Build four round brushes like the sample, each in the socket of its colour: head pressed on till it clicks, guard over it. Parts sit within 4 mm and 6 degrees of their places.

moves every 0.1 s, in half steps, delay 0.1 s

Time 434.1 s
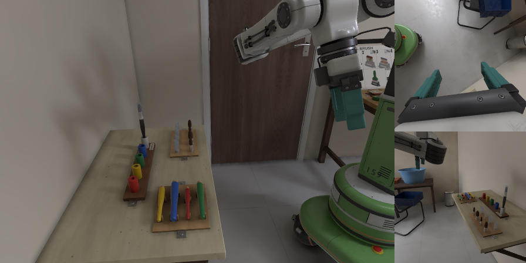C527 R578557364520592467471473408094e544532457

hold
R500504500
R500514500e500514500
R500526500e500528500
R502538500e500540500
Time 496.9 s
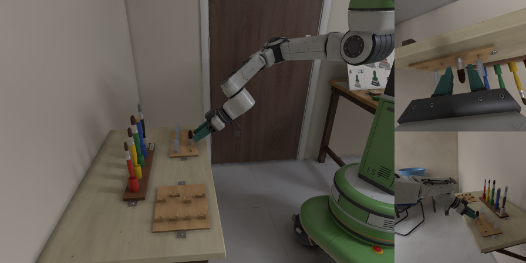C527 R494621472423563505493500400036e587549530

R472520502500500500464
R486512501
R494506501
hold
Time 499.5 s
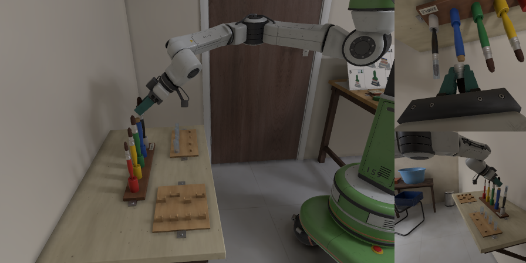C527 R448581452423564499501500400022e555525503

hold
R500500502
hold
hold
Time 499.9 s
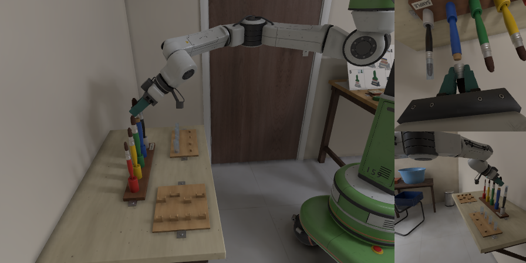C527 R444582450423563499502500400022e554526500

hold
R502508502
R502518502
R500524502
R500522500
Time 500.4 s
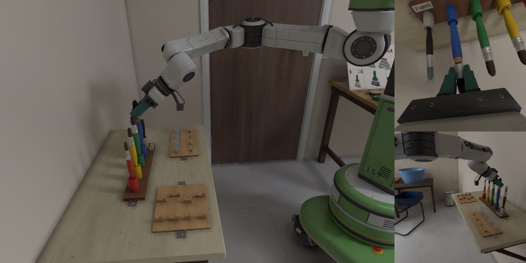C527 R444584451423563499502500400022e553527500

R500520500500500498500
R500522500
R502522500
R502520500
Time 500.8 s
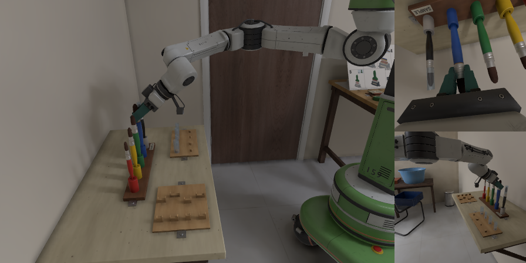C527 R444587451423564499502500400022e553529500

hold
R500516500500500498500
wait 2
R502508500
R502502500500500498513
hold
R502500500
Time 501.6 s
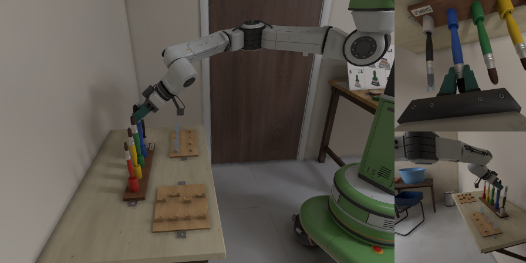C527 R444587451422563499502500400022e553529500

hold
R500500500
hold
hold
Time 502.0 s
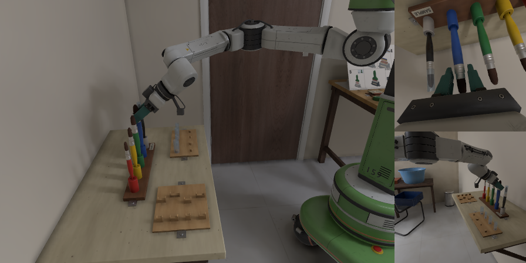C527 R444588451423563499501500400035e553529500

hold
R519486502
R543478507
R564496520502502498500
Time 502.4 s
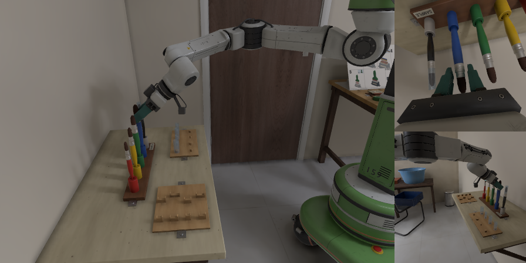C527 R447586451423564499502500400035e554528501

R579524533501504496492
R583544540499504494500
R578554544499504494500
R574562545501504494500e546532549
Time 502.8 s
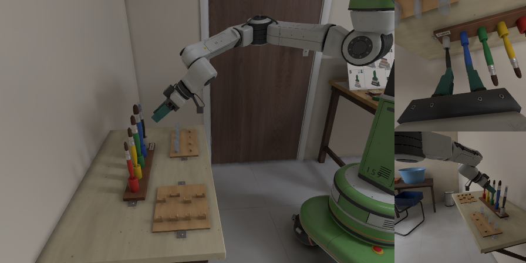C527 R463592458425566500499500400031e562526512

R574564545501506494500e543534544
R569564544
R561564543501504496500
R541556534
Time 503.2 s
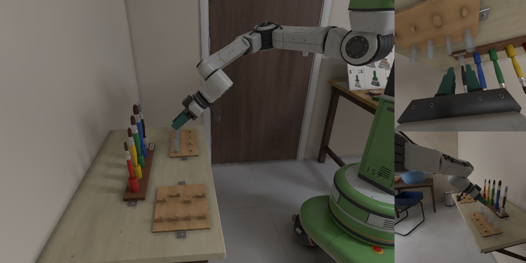C527 R479606468427568503496500400027e572533522

R519542520
R506524509
hold
hold
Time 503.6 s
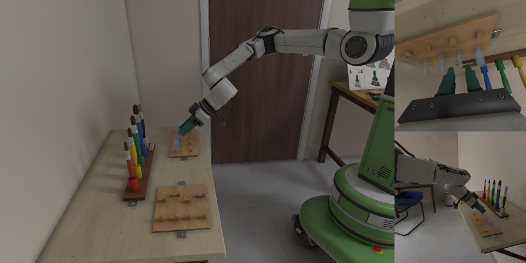C527 R483613472428569504495500400027e576538525

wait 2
R480518501498502500500
R464536502
R466536502
R476522501500500500485
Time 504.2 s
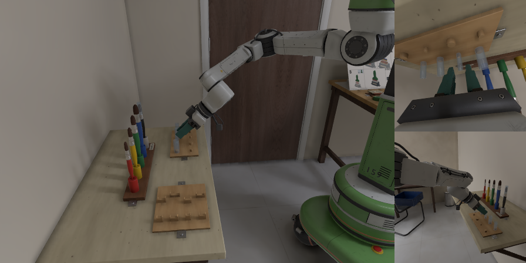C527 R479617472428569504494500400027e574541523

R486514501
R494506499
hold
hold
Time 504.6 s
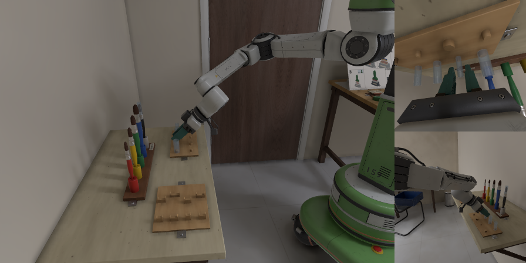C527 R475621472428569504494500400020e572543521

hold
R500474498
R498448492
R489430472
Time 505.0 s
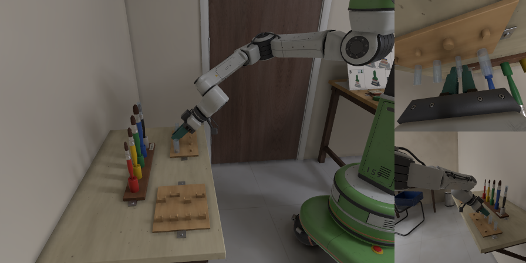C527 R475619472428569504494500400015e572541521

R478424448500498500500e473460480
R469426429500494500500
R467434419500492500500
R463442412500490500500
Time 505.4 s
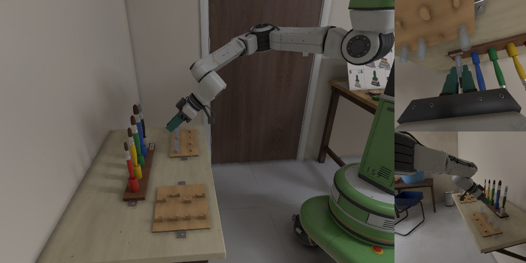C527 R471603462428569503496500400014e567532517

R463446410500490502500
R463448410500492502500
R465450410500492500500
R463450410500490500500
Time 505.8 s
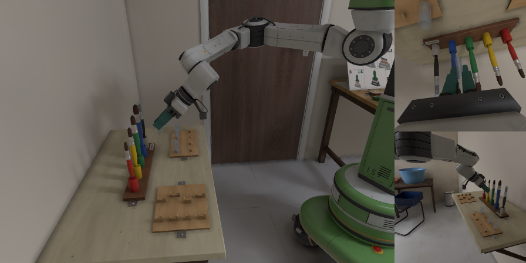C527 R464593445427569498502500400014e556526505

R463454408500490500500
R462456406500490500500
R462454406500492500500e467494426
R463456408498492500500e468498423
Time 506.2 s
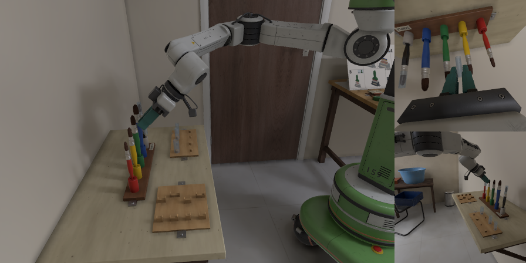C527 R455582423428569493510500400014e548523490

R465462410498492500500e472500422
R473476428e479502435
R483492453500498502500
R491498477
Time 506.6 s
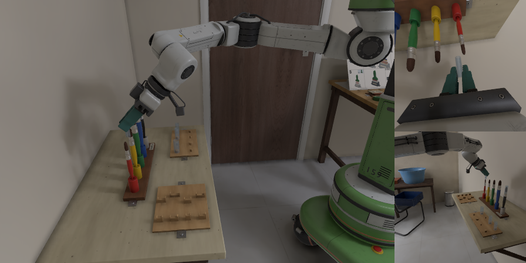C527 R447574404429569489515499401014e542523474

hold
hold
hold
hold
R500510502
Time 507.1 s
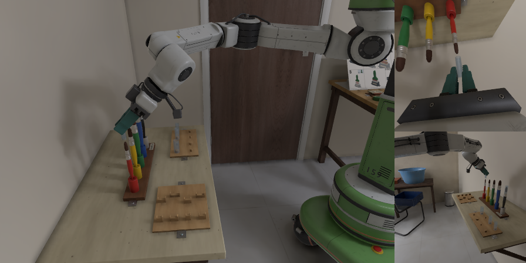C527 R446574401428569489515500401014e541523471

R500524502502498500500
R500536500
R500538500
R500540500
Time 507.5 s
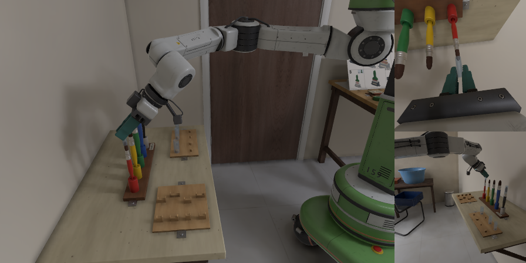C527 R446580402429569489516500401014e541525471

R500534500500500500512
R500522500
R500510500
hold
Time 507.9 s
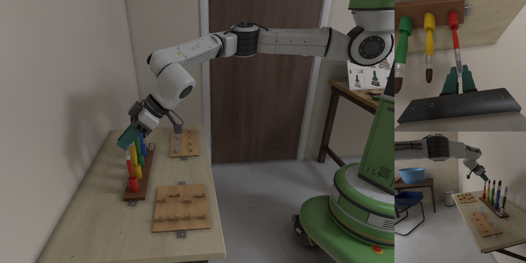C527 R446586402429569489516500401015e541529470

hold
hold
hold
hold
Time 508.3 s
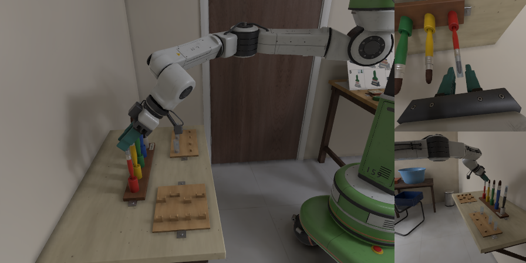C527 R446586402429569489516500401026e541529470

hold
hold
hold
hold
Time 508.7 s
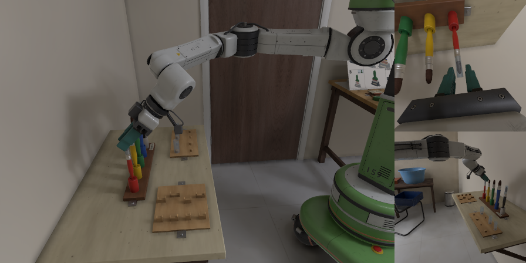C527 R446586402429569489516500401026e541529470

hold
hold
hold
hold
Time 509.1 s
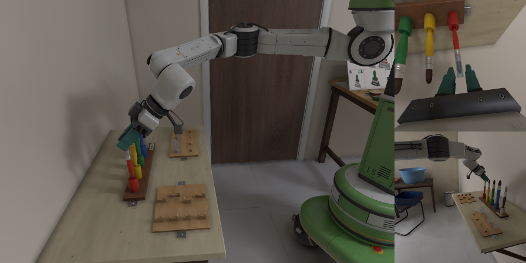C527 R446586402429569489516500401026e541529470

hold
hold
hold
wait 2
R517484504500500500504
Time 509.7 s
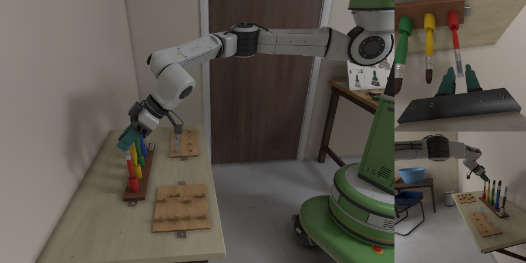C527 R446586402429569489516500401026e541529470

R538470514
R552468539
R558480565500502500500
R556496584500506500500
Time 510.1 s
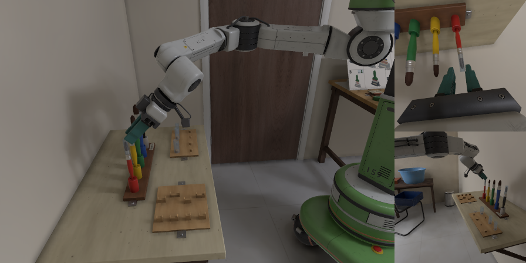C527 R453581405428569489516500401029e543524477

R548510594500508500500e537492582
R541522599500510500500e541504581
R537526598500512498500
R534530597500512498500
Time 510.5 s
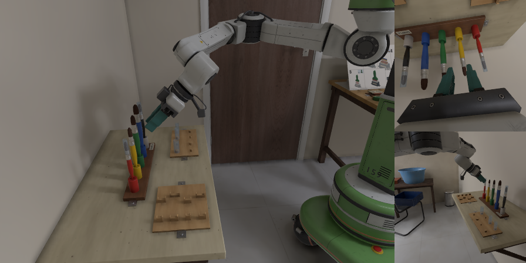C527 R463583425427568493511500401030e551522495

R533532597500512500500
R531534598500512500500
R529536598500512500500
R526538597500512500500
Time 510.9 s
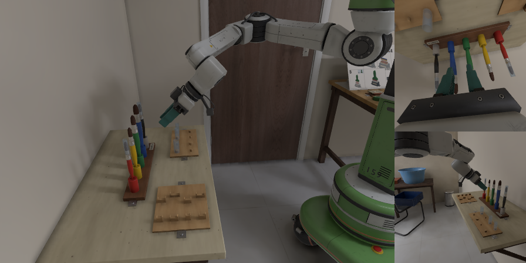C527 R470590446427569499502500400030e560523509

R526538597500512500500
R524538597500512500500e550524548
R524540597500512500500
R524544595500510500500
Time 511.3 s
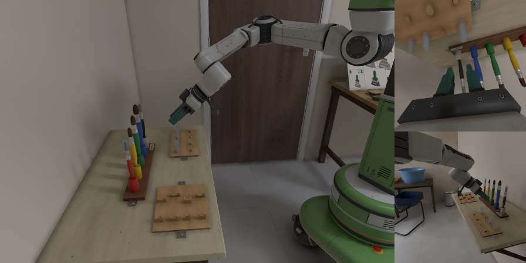C527 R476598467427568505493500400030e571527520

R524542595500508500500
R522544596500508500500
R517542591
R509538568
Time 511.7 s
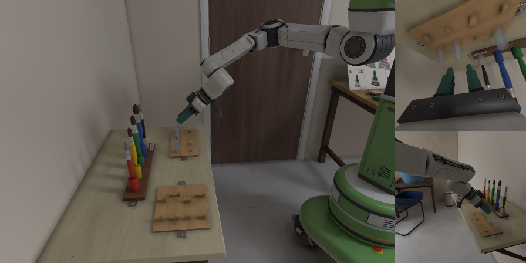C527 R481607487428568510486500401030e582532529

R500528545
R497516521
hold
hold
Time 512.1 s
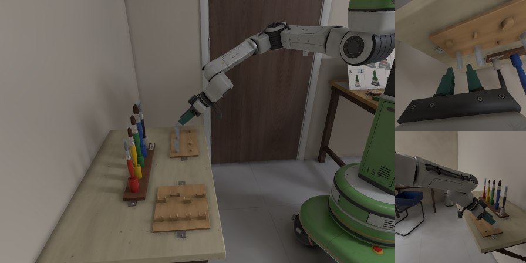C527 R482614498428568510486500401030e586534531

hold
hold
R482516502
R464532504500502500500
R462534505
